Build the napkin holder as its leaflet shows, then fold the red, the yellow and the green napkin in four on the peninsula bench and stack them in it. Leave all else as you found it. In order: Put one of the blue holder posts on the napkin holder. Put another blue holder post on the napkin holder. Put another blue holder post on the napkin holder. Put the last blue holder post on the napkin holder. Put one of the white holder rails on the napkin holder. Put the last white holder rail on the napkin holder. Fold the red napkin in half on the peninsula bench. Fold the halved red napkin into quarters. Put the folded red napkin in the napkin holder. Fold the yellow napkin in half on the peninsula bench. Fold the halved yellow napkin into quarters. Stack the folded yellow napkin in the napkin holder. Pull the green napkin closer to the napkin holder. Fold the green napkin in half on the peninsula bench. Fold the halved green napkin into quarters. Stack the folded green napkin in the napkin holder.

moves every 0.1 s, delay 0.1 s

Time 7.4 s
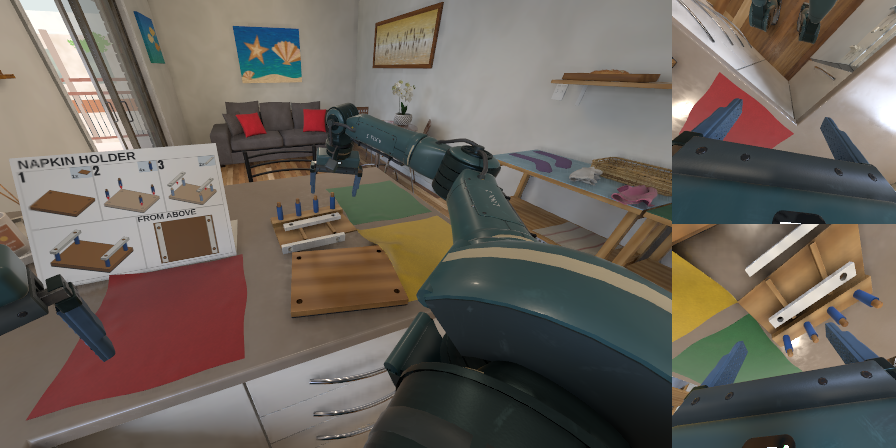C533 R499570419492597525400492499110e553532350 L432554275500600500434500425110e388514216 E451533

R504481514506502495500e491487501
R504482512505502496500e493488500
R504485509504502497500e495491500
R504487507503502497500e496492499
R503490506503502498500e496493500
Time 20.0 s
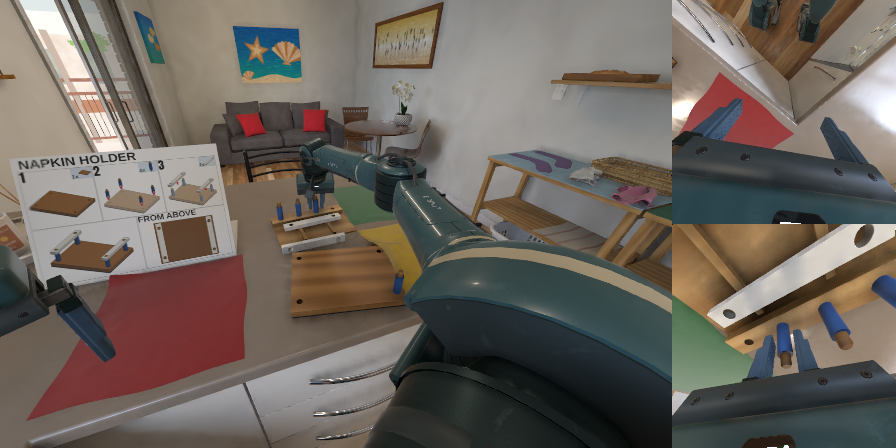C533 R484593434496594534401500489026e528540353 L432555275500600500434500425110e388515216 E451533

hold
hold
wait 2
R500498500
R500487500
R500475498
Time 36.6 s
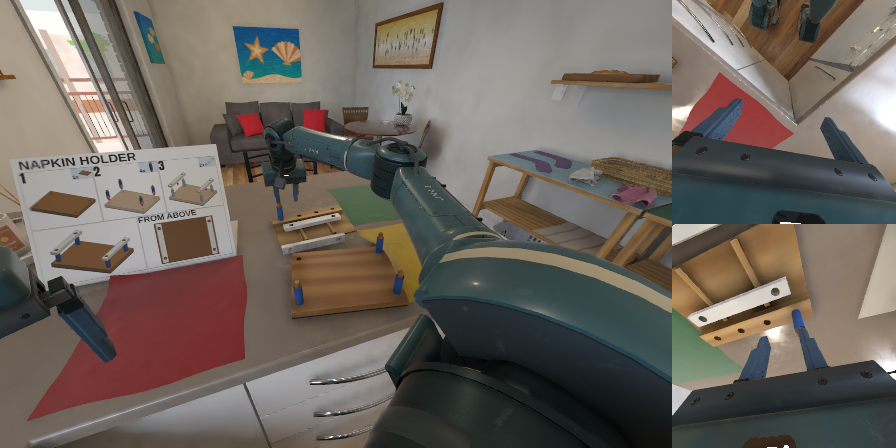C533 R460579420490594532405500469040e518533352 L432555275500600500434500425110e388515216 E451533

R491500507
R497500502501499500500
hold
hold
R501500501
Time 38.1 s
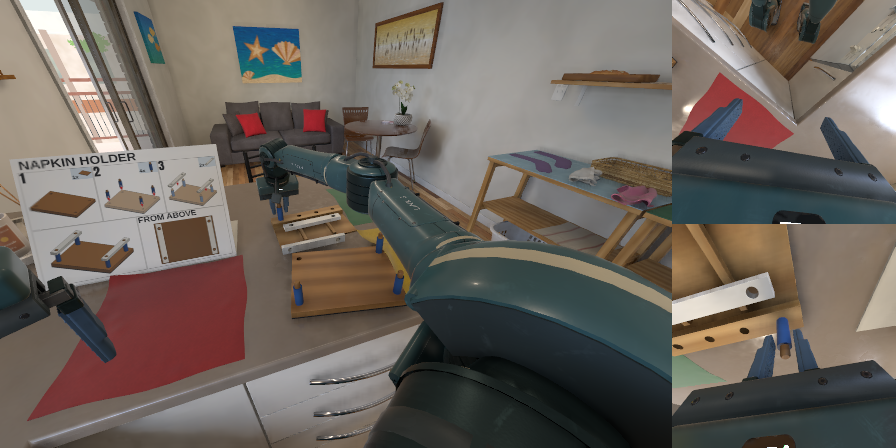C533 R456592423488594532406500465018e515540351 L432555275500600500434500425110e388515216 E451533

hold
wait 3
R500500500
R500490500
R501478498
R504471491500504500500
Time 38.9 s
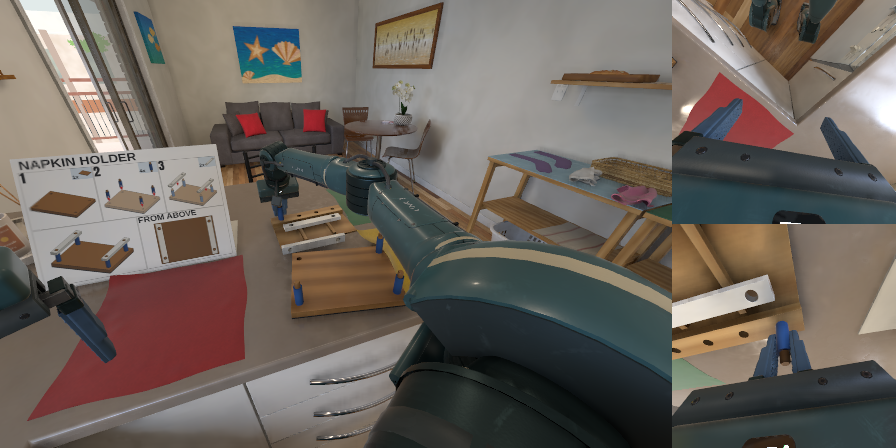C533 R456590423488594532406500465017e515538351 L432555275500600500434500425110e388515216 E451533

R509473481500509500500
R516484467500516500500
R521494455499521500500
R524500449499524500500
R524501449499524500500
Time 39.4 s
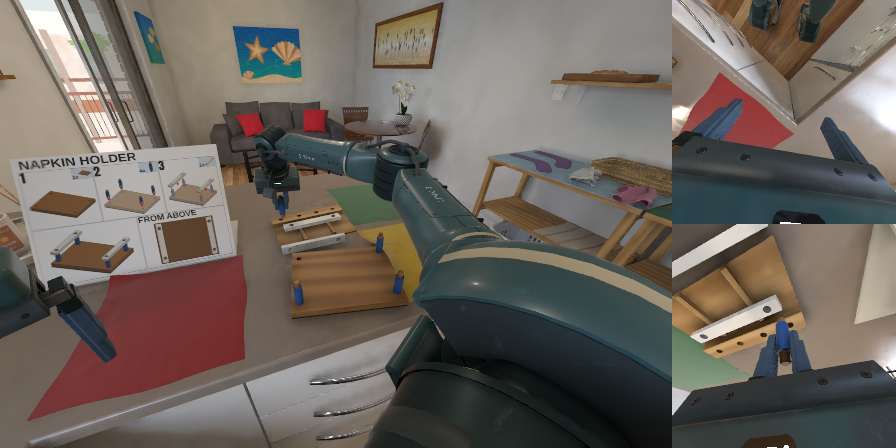C533 R463581407496594535401500489017e533534353 L432555275500600500434500425110e387515216 E451533

R523501449499524500500
R523501449499525499500
R522501451499525499500e515496498
R520503456499523500500
R514509470499515500500
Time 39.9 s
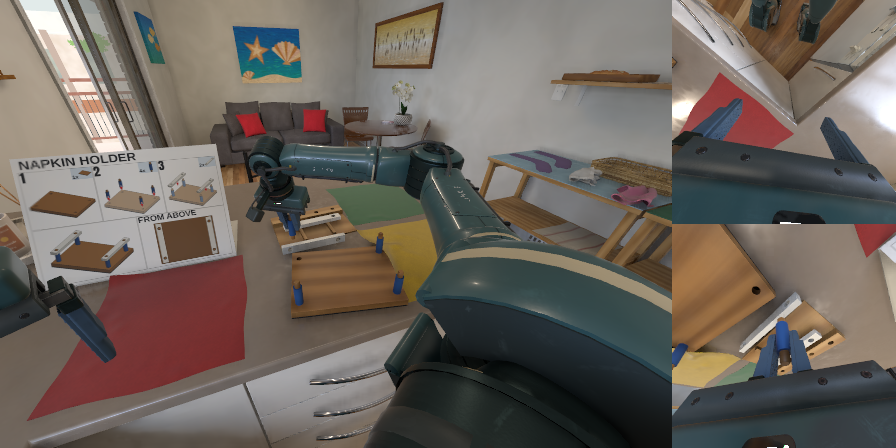C533 R474581381511594533405500533017e543532352 L432554275500600500434500425110e388515216 E451533

R507515484
R502514494
R500507498
hold
hold
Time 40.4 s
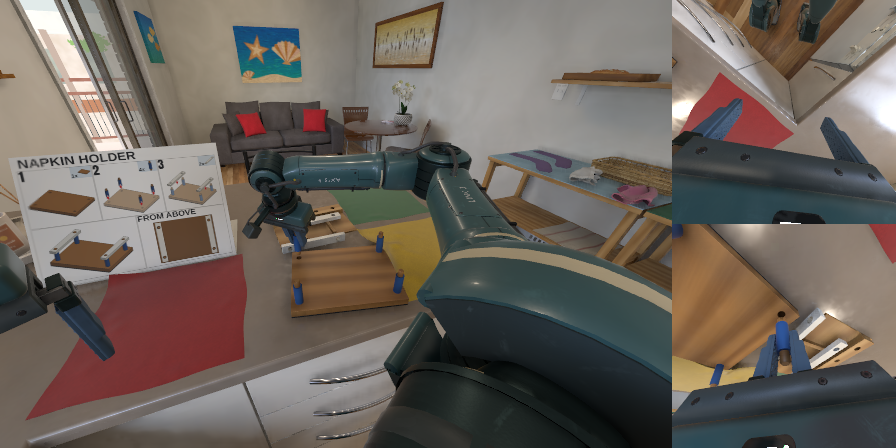C533 R477586375514594531409500541017e544534352 L432554275500600500434500425110e388514216 E451533

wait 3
R500503501
R500506502
R500508502
R499507501
R499507500
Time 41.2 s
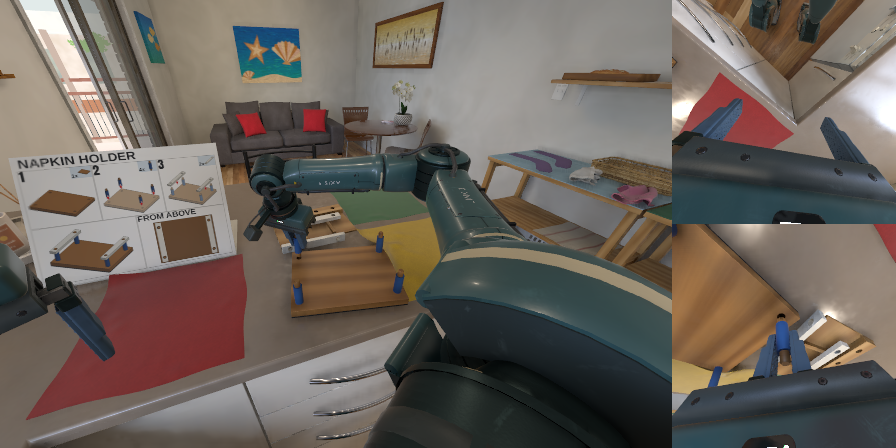C533 R477588375514594531409500541017e544535352 L432554275500600500434500425110e388514216 E451533

R500508500
R501511500
R500515499
R500518500
R500520500
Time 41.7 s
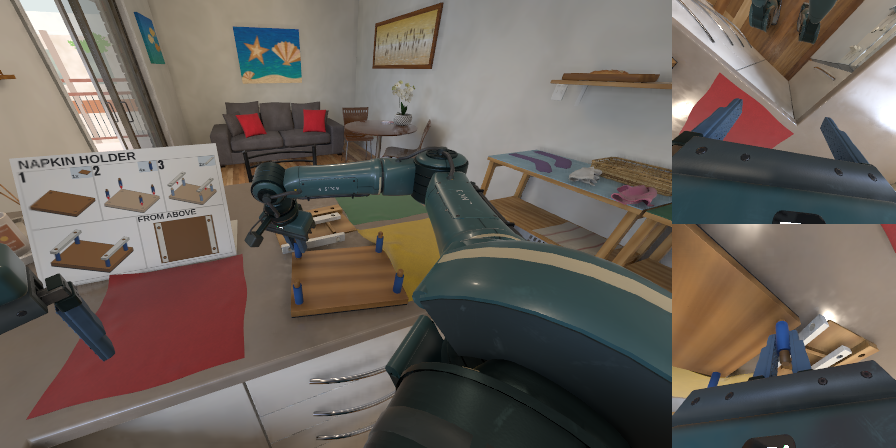C533 R477592375514594532409499541017e543536353 L432554275500600500434500425110e388514216 E451533

R500518500
R501514500
R501508500
R500503500
R500501500
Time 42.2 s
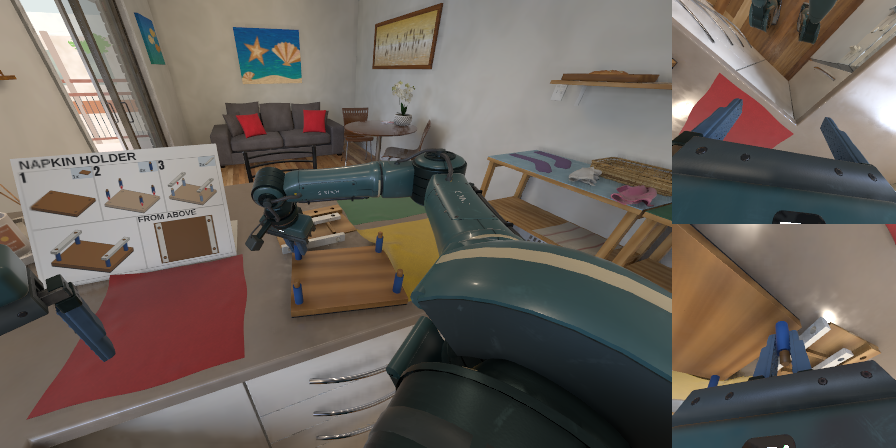C533 R477593375514594532409499541017e544536353 L432554275500600500434500425110e388515216 E451533

hold
hold
hold
R500501500500500500521
hold
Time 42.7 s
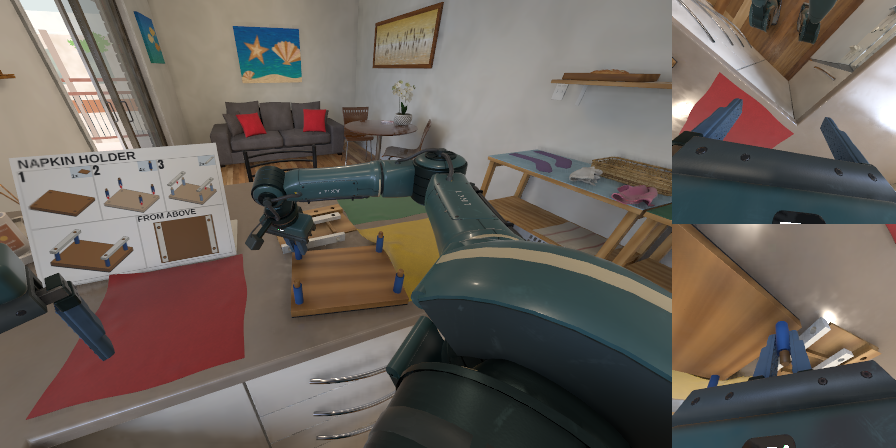C533 R477593375514594532409500541023e544536353 L432554275500600500434500425110e388514216 E451533

hold
hold
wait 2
R500498500
R500488500
R500477501
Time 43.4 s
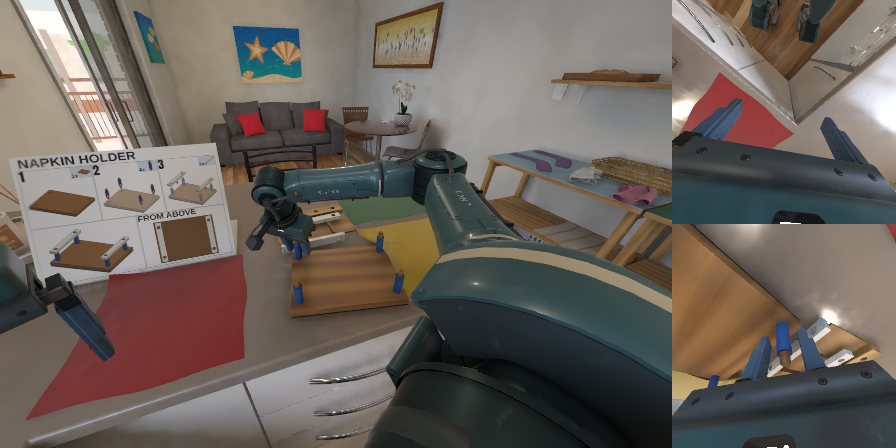C533 R477592375514594531409500541038e544536352 L432554275500600500434500425110e388514216 E451533

R501467503499501500500
R503464506498504501500
R505478510496512504500
R507496513494520506500
R508509516493524507500
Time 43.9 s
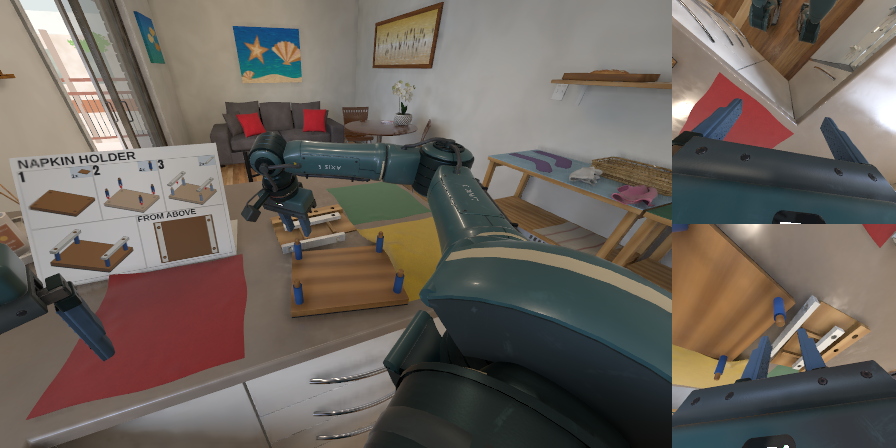C533 R479579378513596526414498551038e545533352 L432554275500600500434500425110e388514216 E451533

R509512517493525508500
R509513518493525508500
R509512518493525508500
R508513518493524508500e505502499
R507511517493522507500
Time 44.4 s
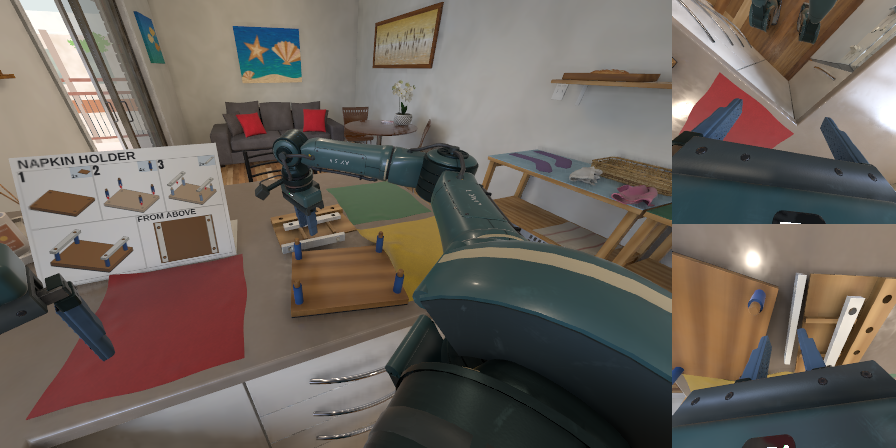C533 R483585387507599508446497584038e548535352 L432554275500600500434500425110e388514216 E451533

R506508513495517506500
R504506508497511504500
hold
hold
R500500500500500500500
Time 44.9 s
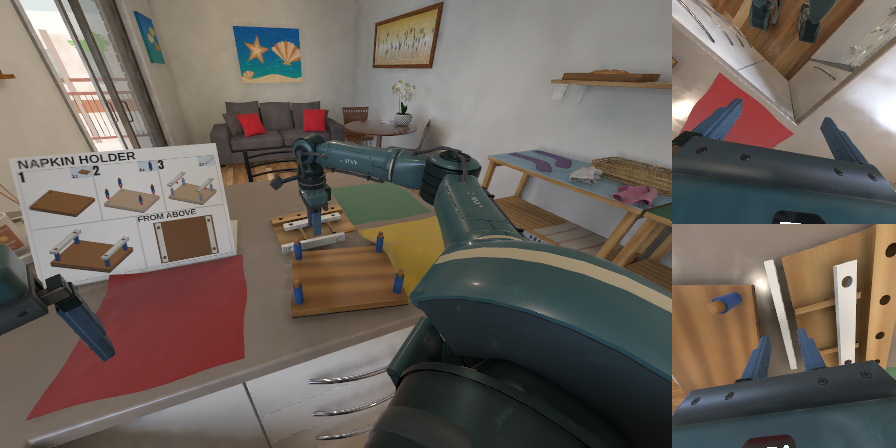C533 R485588392500600500466500594038e549536352 L432554275500600500434500425110e388514216 E451533

hold
R500500500
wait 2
R499506500500500500485
R499513500
R500519500
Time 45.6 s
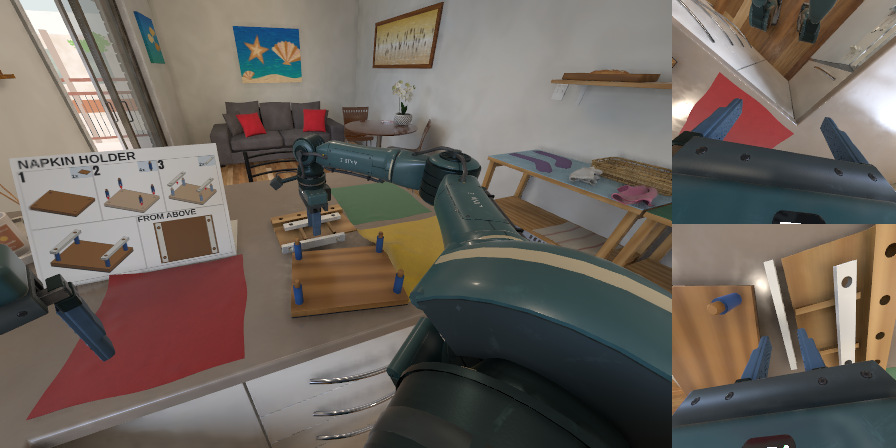C533 R485590392500600500466500594029e548537352 L432554275500600500434500425110e388514216 E451533

R499521500
R499518500500501500500
R500513500500501500477
R500507500
hold
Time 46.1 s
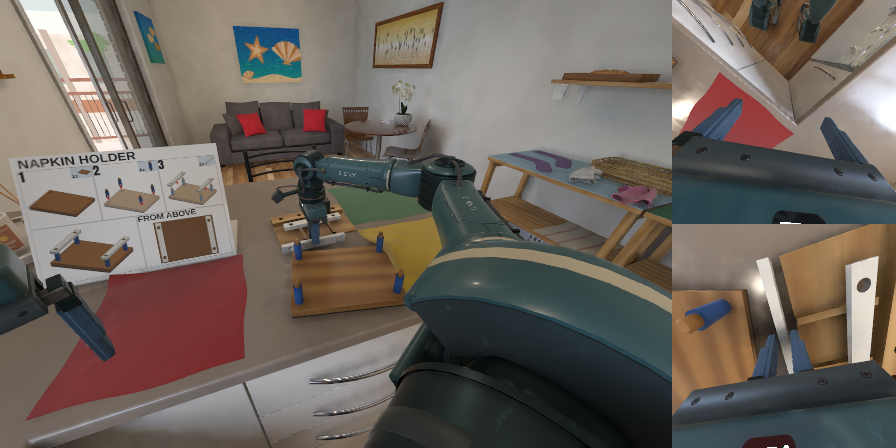C533 R485598392500600500467500594012e548540352 L432554275500600500434500425110e388514216 E451533

hold
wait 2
R500500500
R500489500
R500475500
R500460500
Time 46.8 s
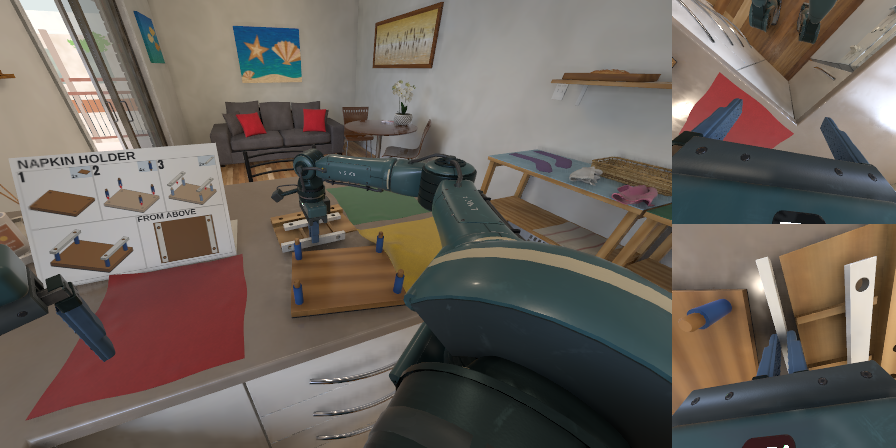C533 R485594392500600500467500594011e548538352 L432554275500600500434500425110e388514216 E451533

R500453499500499500500
R503457496500495499500
R507466492500490499500
R512481487499482498500
R515494483498475498500
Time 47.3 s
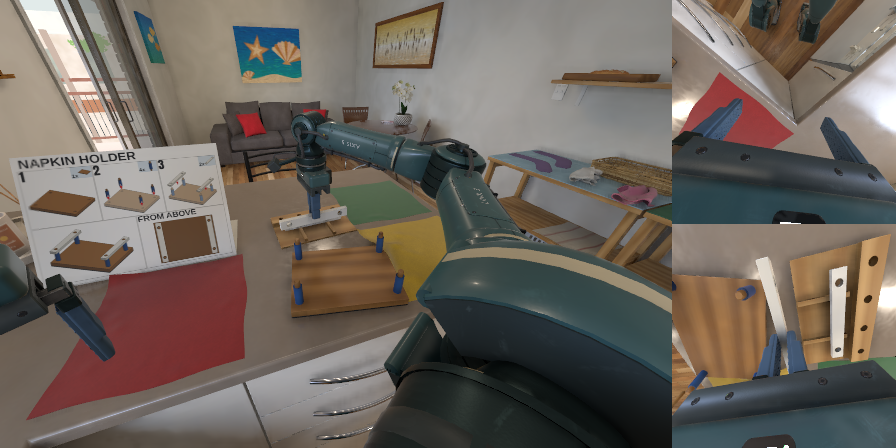C533 R488575389501600500454501589011e550533351 L432554275500600500434500425110e388514216 E451533

R517502480498472497500
R518504479498471497500
R519504479497471497500
R519504479497471497500e519499493
R519504480498471498500
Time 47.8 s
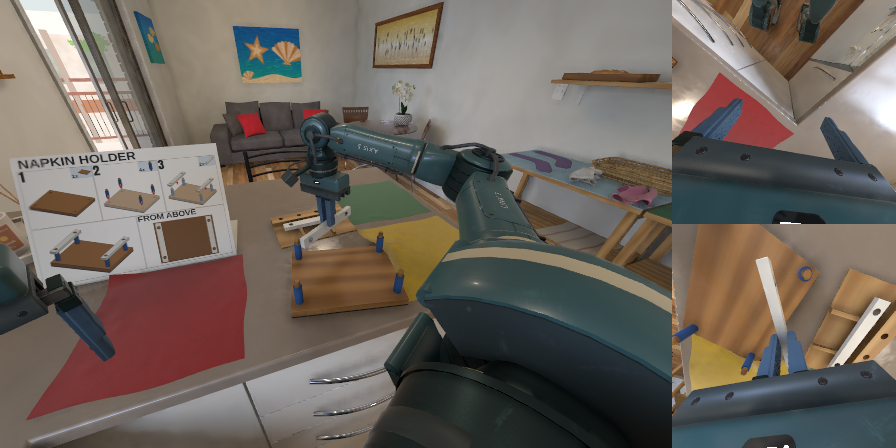C533 R497576378507600498415507553011e560534348 L432554275500600500434500425110e388514216 E451533

R518504480498471498500
R517505481498472497500
R516506483498472496500
R518511482498476491500
R521518481499481484500
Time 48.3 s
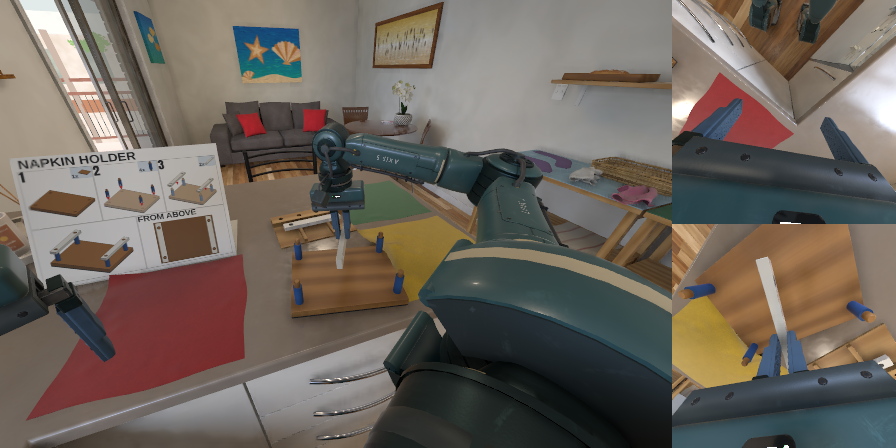C533 R506580368515599500401515505011e568536345 L432554275500600500434500425110e388515216 E451533

R521524482500486478500
R519525485501490476500
R514521490501494481500
R508515494501496487500
R505511498501498491500
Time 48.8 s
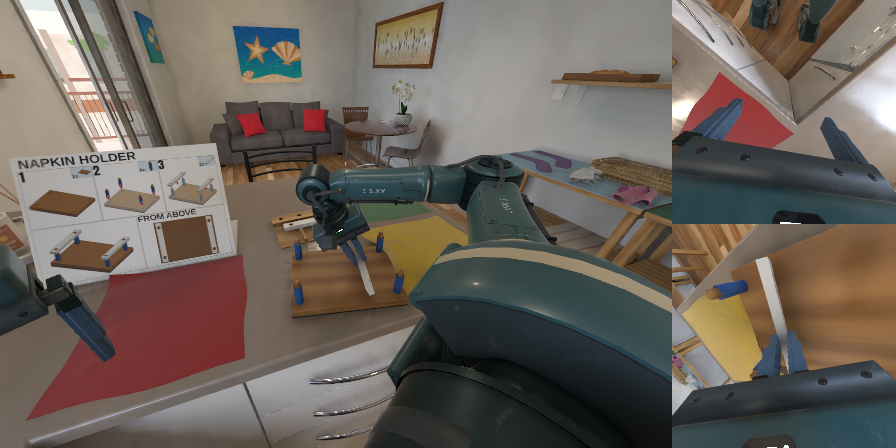C533 R515591361548588506413548489011e563538347 L432554275500600500434500425110e388515216 E451533

R502509499501500494517
R501506500500501497500
R500502500500500499500
hold
hold
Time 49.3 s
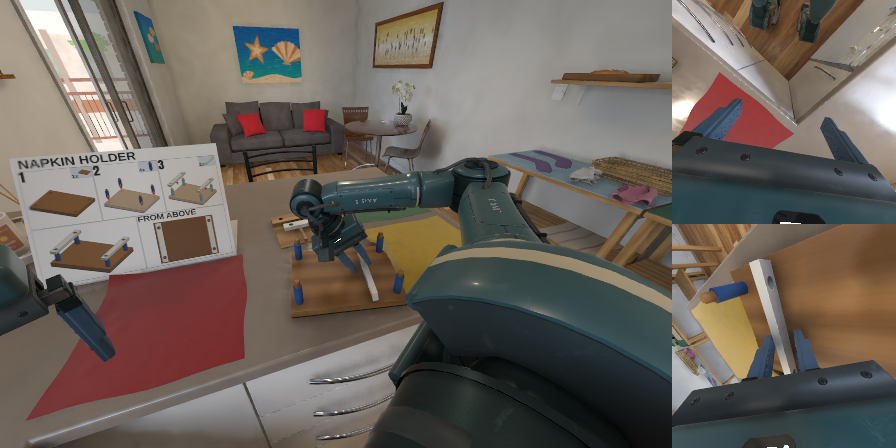C533 R515594361553585507416553489028e560539348 L432554275500600500434500425110e388514216 E451533

hold
R500500500500500501500
R499501500499500506500
R498502500498500512512
R497502500497500519500
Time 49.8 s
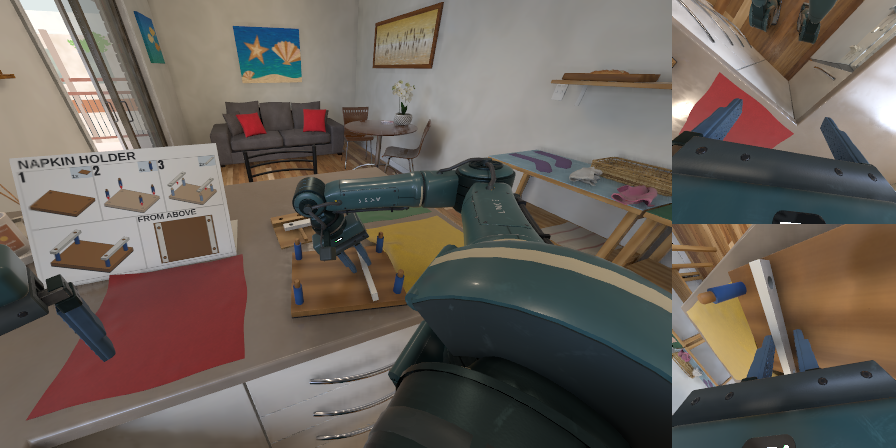C533 R515594361545589506412546489028e564539347 L432554275500600500434500425110e388515216 E451533

R497503499497500524500
R496502499496500526500
R496502499496500525500
R497501500497500519500
R498500500498500512500
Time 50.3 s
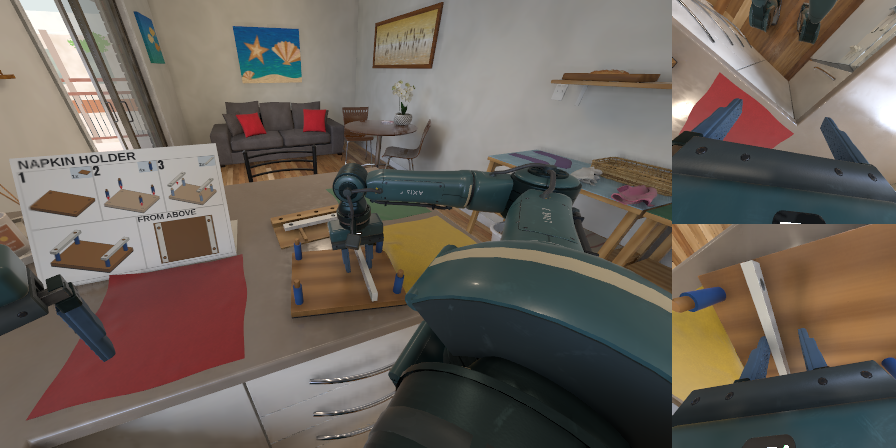C533 R513595361505600501401505487040e581538336 L432554275500600500434500425110e388515216 E451533

hold
R499500500500500502500
hold
hold
hold
